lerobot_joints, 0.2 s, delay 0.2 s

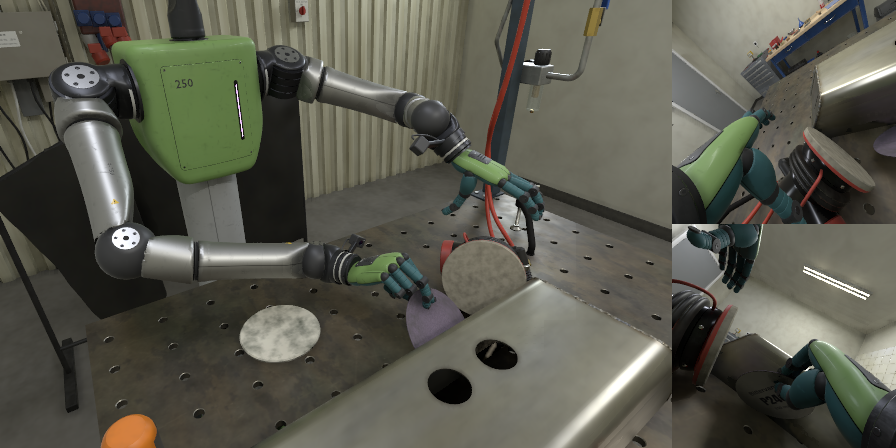R joints 54 9 -90 77 -49 -55 110, 651 126 89, 80 29 -53, 50 17 85, 0, tips 15 39 124, 23 50 126, 4 50 123, -10 40 61, -21 40 55. L joints 59 54 -57 105 31 -78 64, 630 315 173, 20 5 -98, -92 -33 -21, 96, tips 15 37 106, 21 -130 107, 4 -130 108, -12 -131 105, -30 -124 84. Camera 1013 -330 544, -71 52 -47, 60 80 -2
{"right_j1.pos": 54.4, "right_j2.pos": 9.2, "right_j3.pos": -90.2, "right_j4.pos": 77.2, "right_j5.pos": -48.9, "right_j6.pos": -54.9, "right_j7.pos": 109.9, "right_grip.pos": 0, "right_thumb_x.pos": 14.8, "right_thumb_y.pos": 39.3, "right_thumb_z.pos": 123.5, "right_index_x.pos": 23.4, "right_index_y.pos": 49.7, "right_index_z.pos": 125.5, "right_middle_x.pos": 4.1, "right_middle_y.pos": 50.1, "right_middle_z.pos": 123.4, "right_ring_x.pos": -9.7, "right_ring_y.pos": 40.2, "right_ring_z.pos": 61.5, "right_little_x.pos": -21.0, "right_little_y.pos": 40.3, "right_little_z.pos": 55.4, "left_j1.pos": 58.5, "left_j2.pos": 53.8, "left_j3.pos": -56.7, "left_j4.pos": 104.8, "left_j5.pos": 31.0, "left_j6.pos": -77.5, "left_j7.pos": 64.4, "left_grip.pos": 100, "left_thumb_x.pos": 14.6, "left_thumb_y.pos": 36.7, "left_thumb_z.pos": 105.9, "left_index_x.pos": 21.3, "left_index_y.pos": -129.7, "left_index_z.pos": 106.6, "left_middle_x.pos": 3.8, "left_middle_y.pos": -130.5, "left_middle_z.pos": 108.0, "left_ring_x.pos": -12.2, "left_ring_y.pos": -130.7, "left_ring_z.pos": 104.6, "left_little_x.pos": -30.4, "left_little_y.pos": -124.4, "left_little_z.pos": 84.3}

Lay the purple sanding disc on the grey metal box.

{"right_j1.pos": 54.3, "right_j2.pos": 10.2, "right_j3.pos": -90.0, "right_j4.pos": 79.5, "right_j5.pos": -48.4, "right_j6.pos": -55.7, "right_j7.pos": 108.5, "right_grip.pos": 0, "right_thumb_x.pos": 19.5, "right_thumb_y.pos": 70.5, "right_thumb_z.pos": 107.3, "right_index_x.pos": 18.3, "right_index_y.pos": 31.4, "right_index_z.pos": 116.7, "right_middle_x.pos": 5.1, "right_middle_y.pos": 37.1, "right_middle_z.pos": 116.4, "right_ring_x.pos": -9.6, "right_ring_y.pos": 41.1, "right_ring_z.pos": 57.1, "right_little_x.pos": -21.0, "right_little_y.pos": 40.5, "right_little_z.pos": 52.2, "left_j1.pos": 58.5, "left_j2.pos": 53.8, "left_j3.pos": -56.7, "left_j4.pos": 104.9, "left_j5.pos": 31.0, "left_j6.pos": -77.6, "left_j7.pos": 64.5, "left_grip.pos": 100, "left_thumb_x.pos": 15.3, "left_thumb_y.pos": 37.0, "left_thumb_z.pos": 105.7, "left_index_x.pos": 20.9, "left_index_y.pos": -130.5, "left_index_z.pos": 106.9, "left_middle_x.pos": 3.9, "left_middle_y.pos": -130.6, "left_middle_z.pos": 107.9, "left_ring_x.pos": -12.1, "left_ring_y.pos": -130.8, "left_ring_z.pos": 104.5, "left_little_x.pos": -30.3, "left_little_y.pos": -125.2, "left_little_z.pos": 83.6}
